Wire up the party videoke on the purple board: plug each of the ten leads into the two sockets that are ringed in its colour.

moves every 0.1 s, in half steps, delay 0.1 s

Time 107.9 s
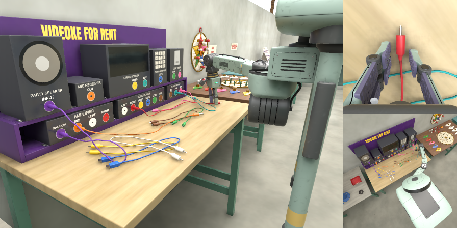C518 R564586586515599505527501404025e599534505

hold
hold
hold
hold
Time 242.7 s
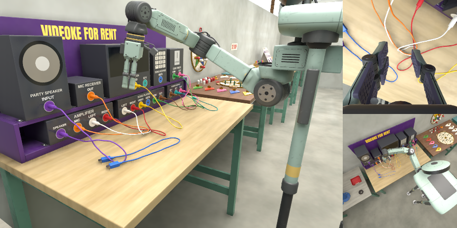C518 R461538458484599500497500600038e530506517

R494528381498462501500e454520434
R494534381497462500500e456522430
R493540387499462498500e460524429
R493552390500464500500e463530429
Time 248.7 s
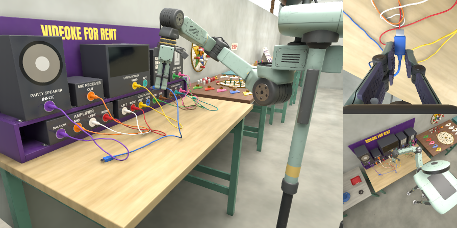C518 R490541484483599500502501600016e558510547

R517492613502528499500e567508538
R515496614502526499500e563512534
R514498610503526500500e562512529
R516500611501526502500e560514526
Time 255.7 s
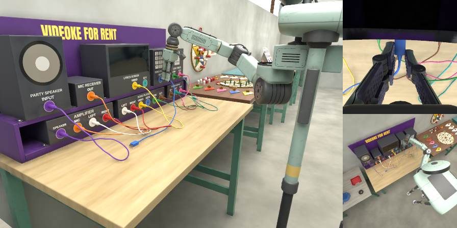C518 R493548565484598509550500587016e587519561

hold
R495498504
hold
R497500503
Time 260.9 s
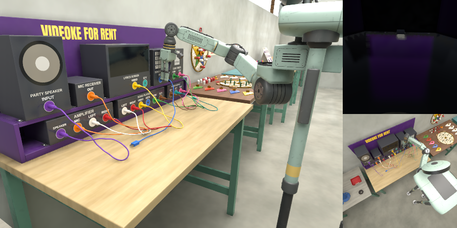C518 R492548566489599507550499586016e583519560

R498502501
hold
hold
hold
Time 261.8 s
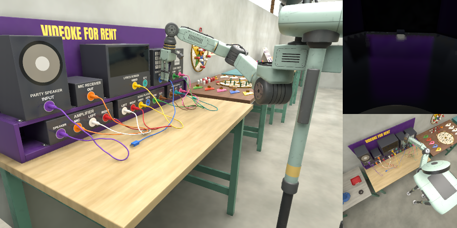C518 R491548567485599509550500586016e584520560

R482500510
R482498510
R482498510503500507500
hold
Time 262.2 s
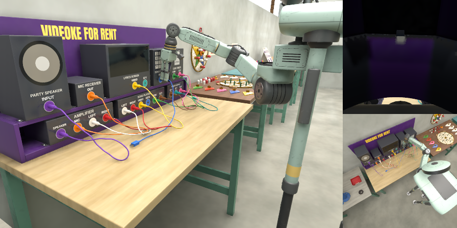C518 R491548567485598509550500587016e585520561

hold
R493498503504502505500
R499498498501502502500
R500498497
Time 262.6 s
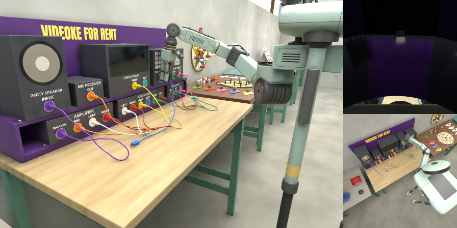C518 R491548567484598509550500586016e585520561

hold
hold
R500498497
R503498497
hold
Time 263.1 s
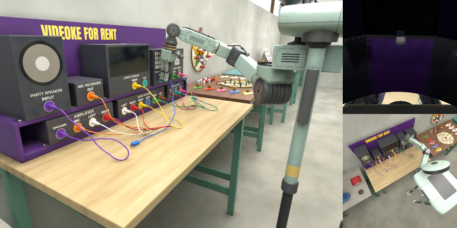C518 R491548567484598509551500586016e585520561

hold
R500498500500500500500
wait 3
R502500499500500500522
hold
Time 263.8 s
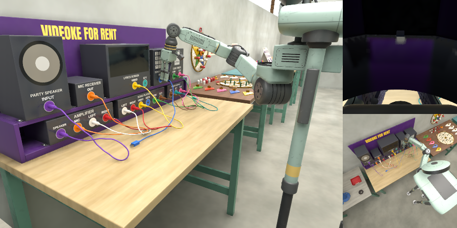C518 R491548567484598509551500586017e585521561

hold
hold
hold
hold
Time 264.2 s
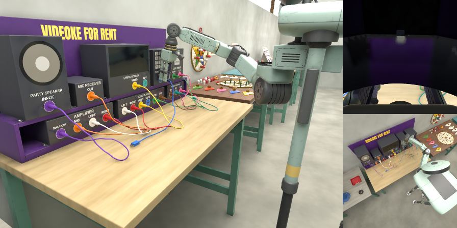C518 R491548567484598509551500586038e586521561

R501488492
R504460473500498500500
R499442444500492500500
R488448409499480498500e477470485
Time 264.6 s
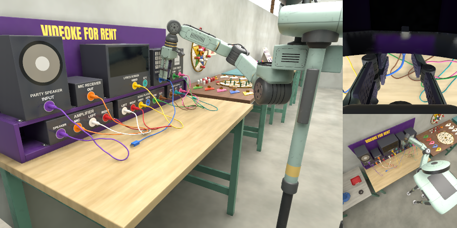C518 R492543563483598509550500587038e585519560

R477464382499466498500e466476484
R472480371499458498500e456486484
R474490369500454500500e449494485
R473500372500452500500e446500484
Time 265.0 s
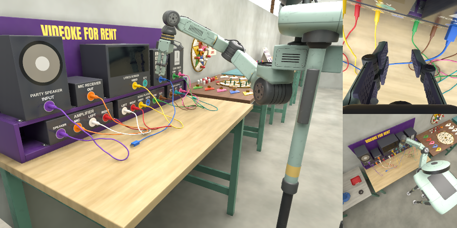C518 R487536538482598505526500596038e578514557

R473504372499450498500e441502481
R472508371499448498500e434504476
R472512373499446498500e430506472
R473516375499446498500e428510468
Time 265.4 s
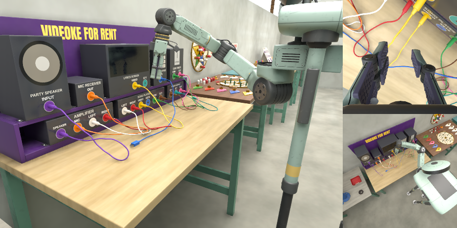C518 R481537508483598498484500599038e562514551

R472520373499446498500e423514462
R473524378500448500500e425516458
R474528377498448501500e425516452
R474534379500450500500e426518447
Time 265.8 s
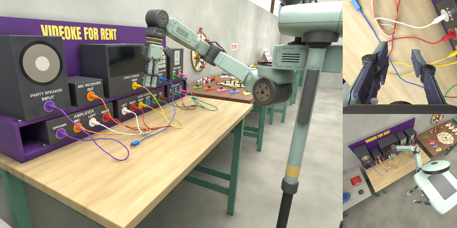C518 R475541484485599492451500587038e549516544

R474544379500450500500e426520441
R475554384500454500500e432526442
R477568392500458500500e436536444
R481580410498466501500e451540455
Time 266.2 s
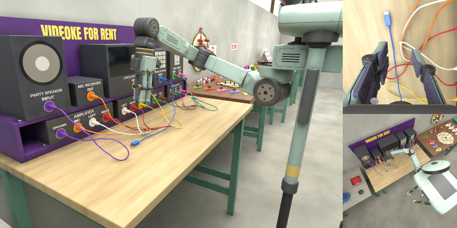C518 R470552458490599488424500565038e534520532

R484588430498474501500e464544468
R490580459e477544485
R496560483e492532499
R500530497e499516506
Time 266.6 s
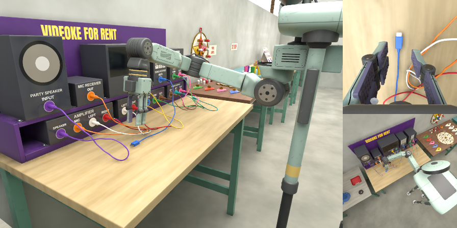C518 R467569446492599487415500552038e525529524

R500508500e501506504
R498500501e501500502
hold
hold
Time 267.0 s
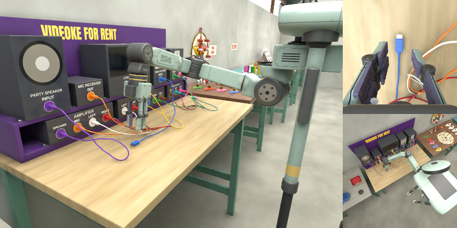C518 R467571445491599486415500553038e525531525

hold
R505522506499502498493
R510548512
R510560512500502500500
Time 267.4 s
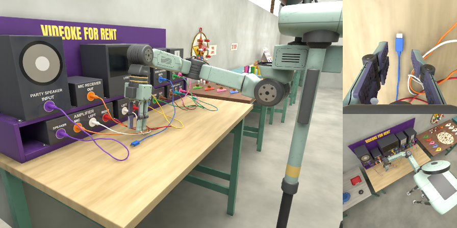C518 R468576447492599486416501553032e526534527

R511560507502502499500e507524515
R507548505502502499500
R501534502
R500516500
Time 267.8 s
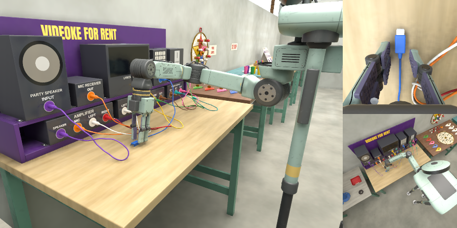C518 R470586448492599487416501555031e526538529

hold
hold
R500502500
R500502500500500500469
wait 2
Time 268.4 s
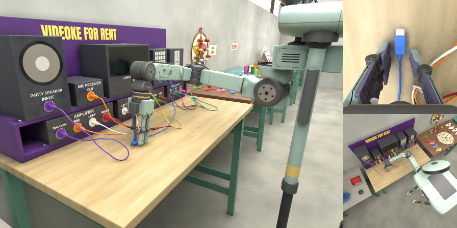C518 R470586448492599487416501554028e526539529

hold
hold
hold
hold
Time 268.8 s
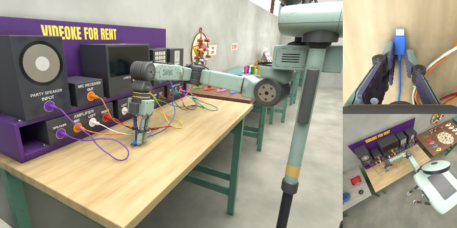C518 R470587448492599487416501554016e526539529

hold
R501494502
R504466505
R510434510
